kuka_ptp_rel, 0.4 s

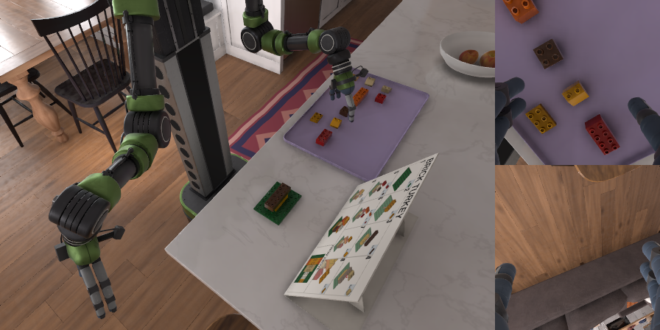R joints 55 29 88 -32 -115 -54, 386 -744 184, 27 -40 -88, 94 -6 32, 126, tips 0 -75 146, 12 74 147, -12 74 147. L joints -5 -4 116 14 -74 147, 501 177 89, 9 12 -99, 81 -58 0, 107, tips 0 62 145, 12 -62 146, -12 -62 146. Torso joints 764. Base. Camera 827 -681 872, -43 45 -78, 78 63 -7

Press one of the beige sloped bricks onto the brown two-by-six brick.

L: PTP_REL {A1 12.57, A2 -0.24, A3 -0.73, A4 -1.03, A5 1.89, A6 -1.27}
L: GRIP(106.7)
